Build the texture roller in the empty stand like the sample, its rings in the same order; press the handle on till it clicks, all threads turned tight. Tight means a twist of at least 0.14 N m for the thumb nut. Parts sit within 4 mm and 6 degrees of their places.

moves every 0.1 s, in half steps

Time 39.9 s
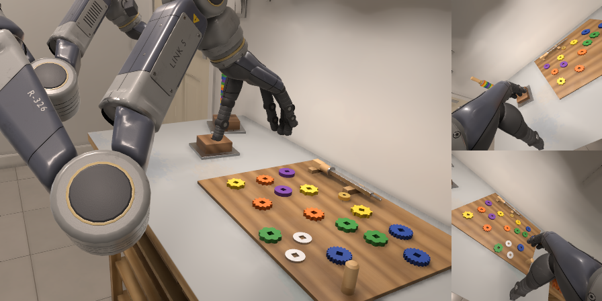C522 R511554413500600500586500550096t515488623i521606624m504606625r487607622l472604602e469552342 L458554505500600500413500450096t515512623i521394624m504394625r487393622l472396602e421547434

R497498501 L497500501
B501501504
B504502513
B509503526
B513505539
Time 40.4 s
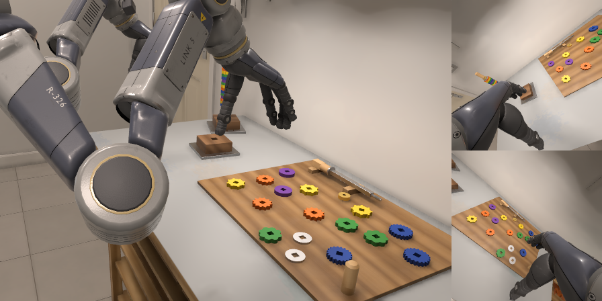C522 R512554422500600500584500555096t515488623i521606624m504606625r487607622l472604602e473552347 L454554511500600500416500445096t515512623i521394624m504394625r487393622l472396602e421547438

B517508550
B520510559
B522510565
B523511570
B523512573
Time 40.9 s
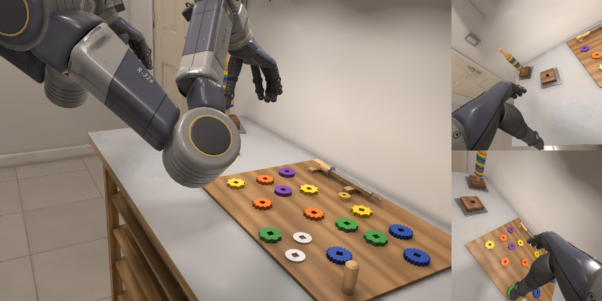C522 R512554463500600500570500572096t515488623i521606624m504606625r487607622l472604602e491552383 L436554537500600500430500428096t515512623i521394624m504394625r487393622l472396602e420547459

B523512573
L496498500 B523511571
B522510566
B519509558
B516507549
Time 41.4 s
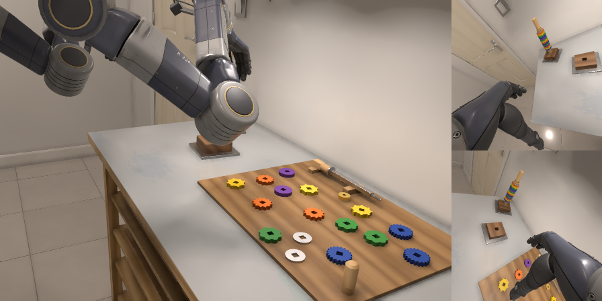C522 R500554509500600499548501587096t515488623i521606624m504606625r487607622l472604602e500552427 L407554561500600500451499413096t515512623i521394624m504394625r487393622l472396602e412547481

B513506539
B509504528
B504502514
hold
hold
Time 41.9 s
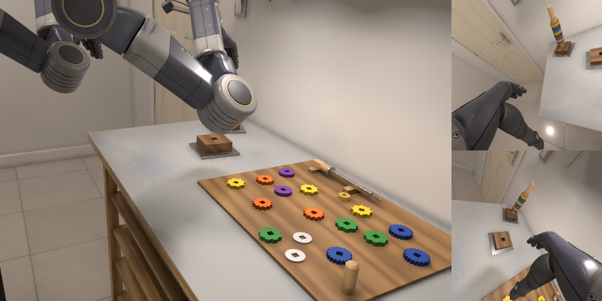C522 R492554524500600499540501591096t515488623i521606624m504606625r487607622l472604602e501552442 L395554567500600500459500409096t515512623i521394624m504394625r487393622l472396602e408547488

hold
hold
hold
hold
hold
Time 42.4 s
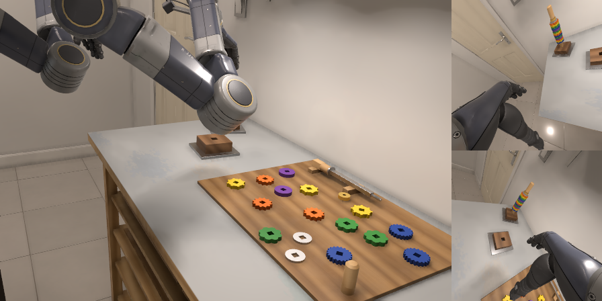C522 R493554523500600500540500591096t515488623i521606624m504606625r487607622l472604602e501552442 L396554567500600500459500409096t515512623i521394624m504394625r487393622l472396602e408547488

hold
R497500498 L497500498
R498510499e499510502 L498510499e499510502
R497524501e501526503 L497526501e501526503
R497536501e501538503 L497538501e501538503
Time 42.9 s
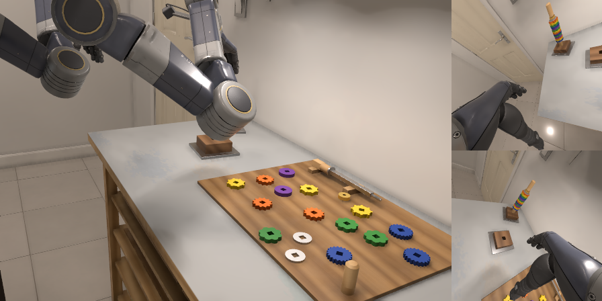C522 R493558523500600500540500591096t515488623i521606624m504606625r487607622l472604602e501555441 L396558567500600500459500409096t515512623i521394624m504394625r487393622l472396602e408550488

R498540499e502540501 L498540499e499542502
R497534498e502536501 L497534498e501536503
R497518498e501522503 L497520498e502522501
hold
hold
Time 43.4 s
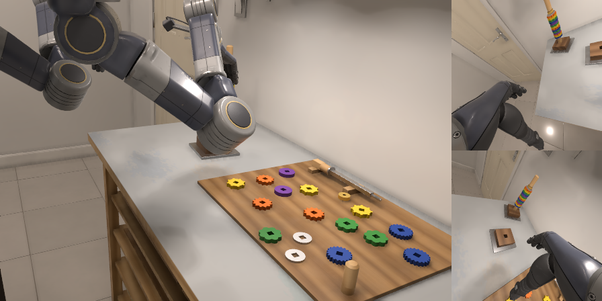C522 R493565523500600500541500591096t515488623i521606624m504606625r487607622l472604602e501563442 L396565567500600500459500409096t515512623i521394624m504394625r487393622l472396602e408558488

hold
hold
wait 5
R516508496502504501500t500503501i500497501m500497500r500497500l500498501
R540518491502508504500t500511501i500489501m500488500r500488500l500491504
R562528486504510505500t500512501i500489501m500488500r500488500
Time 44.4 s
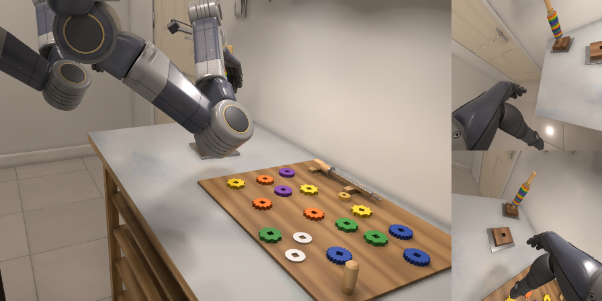C522 R497567522498600501543500590094t515492624i521600626m504602625r488602622l472601604e500564439 L396565567500600500459500409096t515512623i521394624m504394625r487393622l472396602e408558488

R578534483504514505500t500512500i500489500m500488500r500489500
R587538482504516505500t500511500i500489500m500488500r500488500l501493503e485518463
R592540483506516506500t500512500i500489500m500488500r500488500l501485503e486514466
R593542481506516506500t500513500i500489500m500488500r500488500l500481502e485516475
R591542480506518506500t500511500i500489500m500488500r500488500e488512481
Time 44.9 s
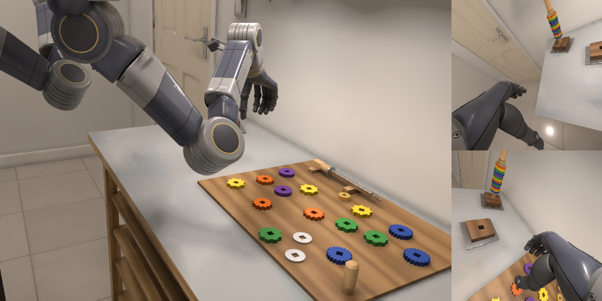C522 R522578518493600506556499583054t515512625i521582626m504581625r488582622l473581609e495570430 L396565567500600500459500409096t515512623i521394624m504394625r487393622l472396602e408558488

R591540480507518504500t500510500i500488500m500488500r500488500l500490500e494508487
R593540481507516504500t500509500i500494500m500495500r500495500e497504493
R593540481507516504500t500503500i500494500m500495500r500495500e501500498
R593540481507518504500t500503500e503494502
R590540482507518504500t500503499i500496499e508490507
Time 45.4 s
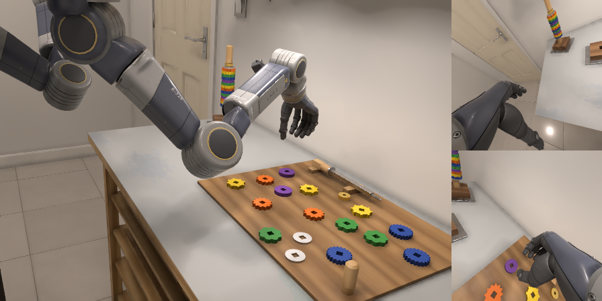C522 R548590513488598513569498573031t515523625i521569626m504569625r488570622l472571609e495570428 L396565567500600500459500409096t515512623i521394624m504394625r487393622l472396602e408558488

R590540482508516502500t501512497i500493498m500496499e512488512
R590540482508516502500t500501500i500501500m500499500e516484516
R589538483508516502500i500502501m500501500e520478521
R578532486506514501500
R564526487506512501500m500501500
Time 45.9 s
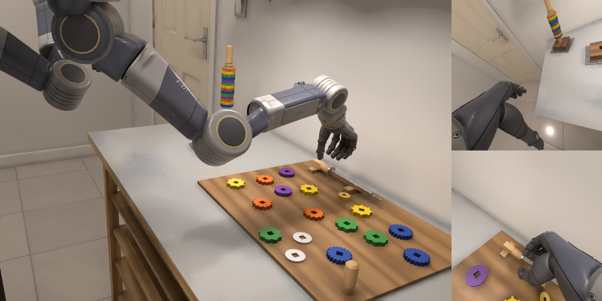C522 R573602508487597522579497562027t515526624i521568626m504568625r488569622l472571609e500565433 L396565567500600500459500409096t515512623i521394624m504394625r487393622l472396602e408558488

R549520492504510500500
R536514494503508499500
R524508496503506499500
R512502496
R503500499
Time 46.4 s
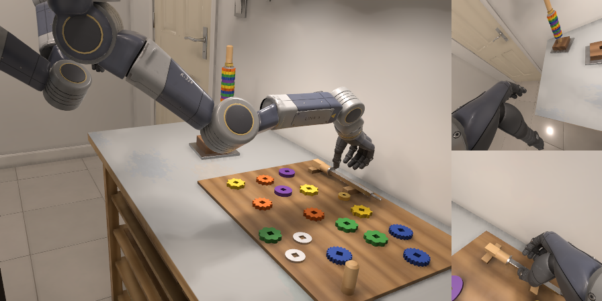C522 R583606507487596525582496556028t515525624i521568626m504569625r488569622l472571609e502561437 L396565567500600500459500409096t515512623i521394624m504394625r487393622l472396602e408558488

hold
hold
hold
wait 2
R497496498
R495494497
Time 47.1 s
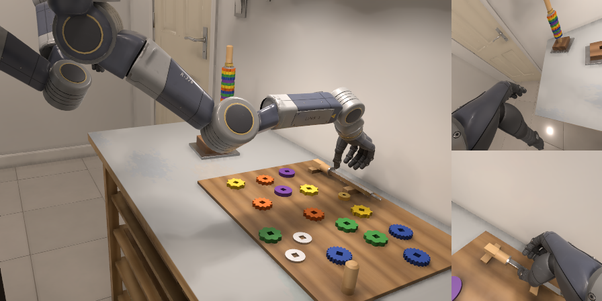C522 R583606507487596525583496556028t515525624i521568626m504569625r488569622l472571609e502561437 L396565567500600500459500409096t515512623i521394624m504394625r487393622l472396602e408558488

hold
hold
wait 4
R500510500
R500524500
R500532500
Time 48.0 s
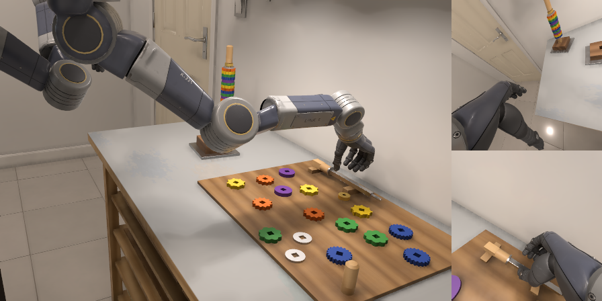C522 R583608507487596525583496556028t515525624i521568626m504569625r488569622l472571609e502561438 L396565567500600500459500409096t515512623i521394624m504394625r487393622l472396602e408558488

R498532499t500503500i500497500m500497500r500497500l500497500
R497524498t500505499i500496499m500499500
R497516498t500502500i500498500m500498500
Rt500506499i500496499
Rt500498500i500501500m500499500
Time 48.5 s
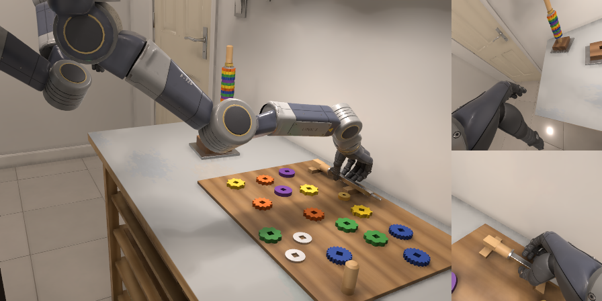C522 R583615507487596525582496556021t515530624i521564625m504566625r488566622l472568609e501562440 L396565567500600500459500409096t515512623i521394624m504394625r487393622l472396602e408558488

R498496499t500499500i500501500m500499500
Rt500502501i500497501m500495500r500495500l500495500
Rt500503500i500496500
Rt500504500i500494500m500495500r500494500l500495500
Rt500504500i500494500m500495500r500494500l500495500
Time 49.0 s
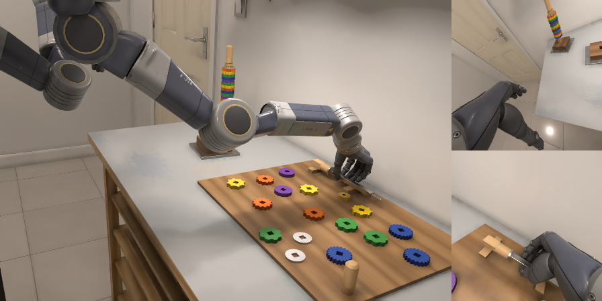C522 R584615507487596525582496556013t515532624i521560626m504560625r488560622l472562609e501562440 L396565567500600500459500409096t515512623i521394624m504394625r487393622l472396602e408558488

Rt500499500i500495500m500495500r500494500l500495500
Ri500494500m500495500r500494500l500495500
Ri500499499m500495500r500494500l500495500
Rm500495500l500495500
Rt500506499i500496499m500499499r500496500l501494500
